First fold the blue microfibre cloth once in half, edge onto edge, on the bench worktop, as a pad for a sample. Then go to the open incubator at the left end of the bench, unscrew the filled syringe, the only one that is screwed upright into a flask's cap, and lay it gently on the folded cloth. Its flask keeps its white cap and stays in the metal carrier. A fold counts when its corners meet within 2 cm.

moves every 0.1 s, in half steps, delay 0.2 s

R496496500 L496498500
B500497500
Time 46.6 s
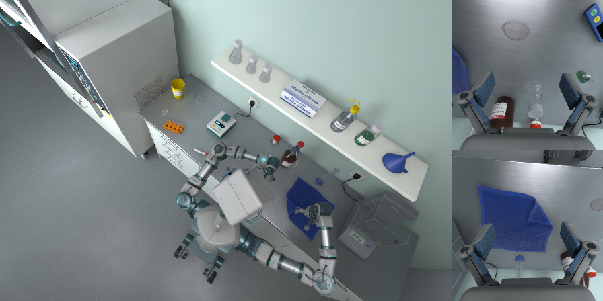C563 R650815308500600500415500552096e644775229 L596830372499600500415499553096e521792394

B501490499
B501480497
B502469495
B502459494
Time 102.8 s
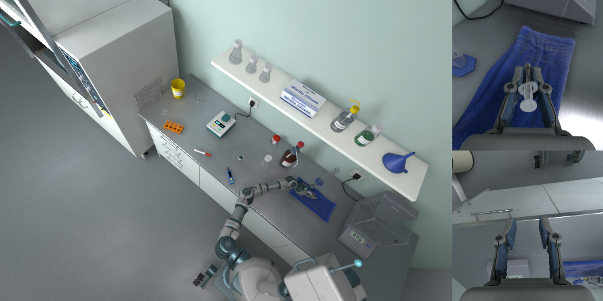C563 R678833233500600500426500567036e702795158 L693860353586544474471500404012e571837339

hold
hold
hold
L496496500
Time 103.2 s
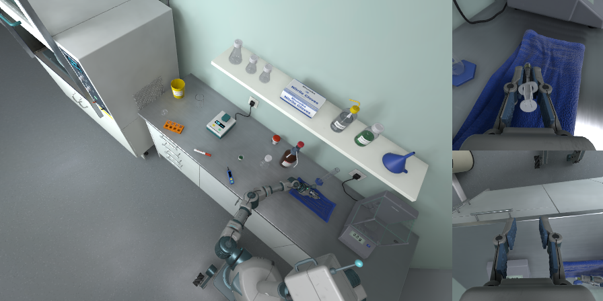C563 R679833233500600500426500567036e703795159 L698863354587541474471500404012e577839335

hold
L496498498
L496502498
L494506498
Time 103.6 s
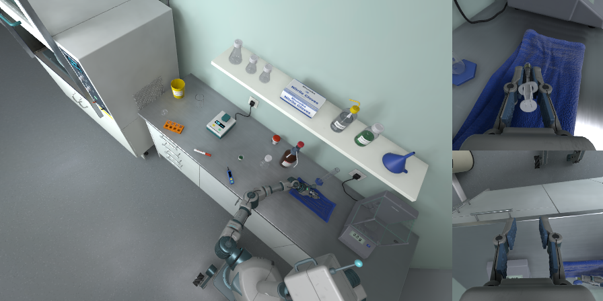C563 R678833233500600500426500567036e702795159 L698863354587541474471500404012e577839335

L494508496
L494508498
L494506498
L494506498
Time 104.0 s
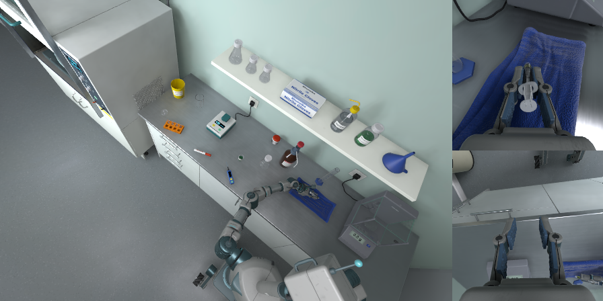C563 R678833233500600500426500567036e702795159 L698865353587541474471500404012e576841335

L494506496
L496508496
L496508498
L494506498
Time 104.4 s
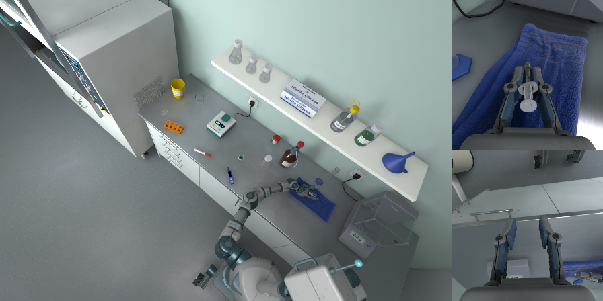C563 R678833233500600500426500567036e703795159 L697867353588541474471500404012e576842335

L494506496
L494504496500500500510
L496500498500500500505
L496496500500500500511
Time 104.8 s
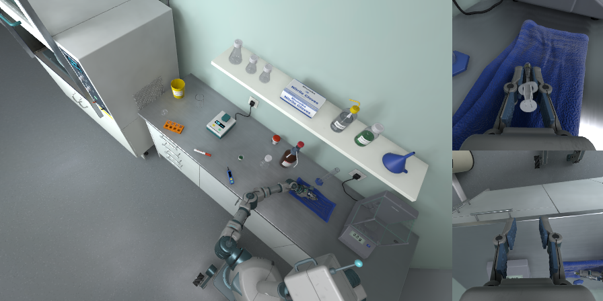C563 R678833233500600500426500567036e703795159 L697870353588541474472500404012e576843335

hold
hold
hold
hold
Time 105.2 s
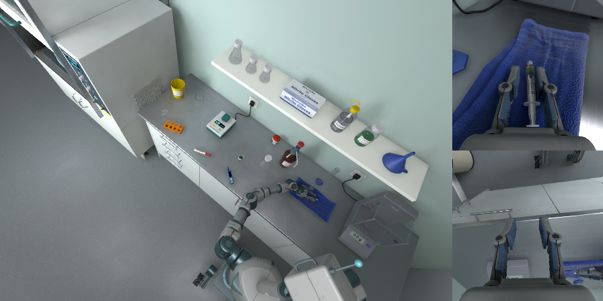C563 R678833233500600500426500567036e703795159 L697870353588541474472500404024e576843335

hold
L496494498500500500512
L496490498500500500518
L496486500
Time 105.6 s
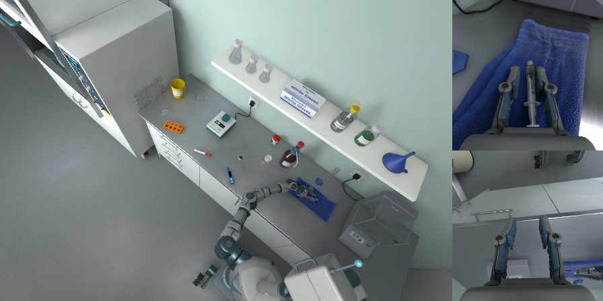C563 R678833233500600500426500567036e703795159 L697870353588541474472500404024e576843335

L496486500
hold
L496494498
hold
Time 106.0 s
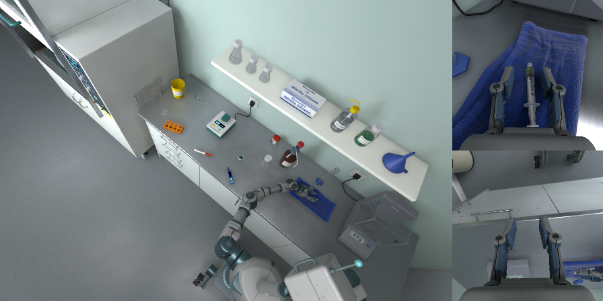C563 R678833233500600500426500567036e702795159 L697868353588541474472500404042e575842335

hold
hold
hold
L496496500
L494496500
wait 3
L494482500
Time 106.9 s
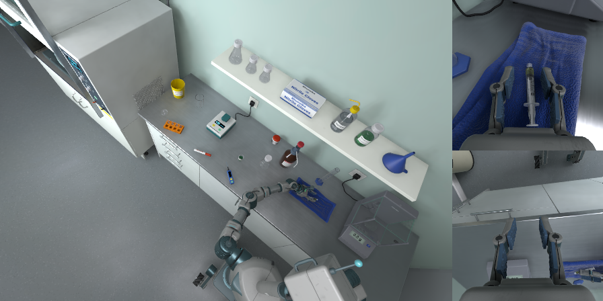C563 R678833233500600500426500567036e703795159 L697868353588541474472500404042e575842335

L490466499
L486450503
L482440505
L473434506
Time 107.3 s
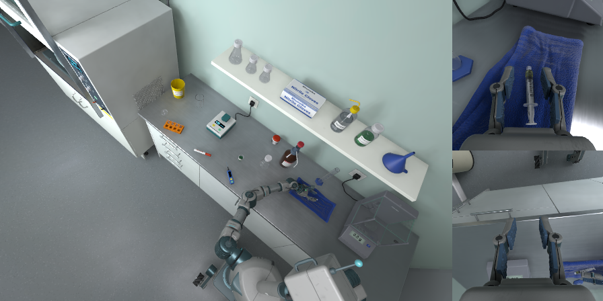C563 R678833233500600500426500567036e703795159 L696864353588541474472500404042e574841337

L465434507
L459440509
L457446511
L461462509
